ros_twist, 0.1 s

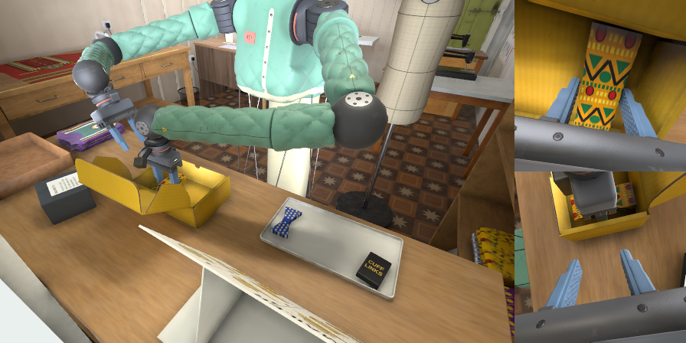R 730 -16 988, -9 46 -88, 98 19 0, 50. L 716 108 881, 0 0 -100, 19 -98 0, 52. Base. Camera 1024 727 1390, -62 -52 -59, -65 76 0

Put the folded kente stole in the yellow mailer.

right_twist: {linear: {x: 0.000, y: 0.000, z: 0.000}, angular: {x: 0.00, y: 0.00, z: 0.00}}
right_gripper: {position: 0.050}
left_twist: {linear: {x: 0.004, y: 0.005, z: -0.045}, angular: {x: 0.00, y: 0.00, z: 0.00}}
left_gripper: {position: 0.042}
cmd_vel: {linear: {x: 0.000, y: 0.000}, angular: {z: 0.00}}
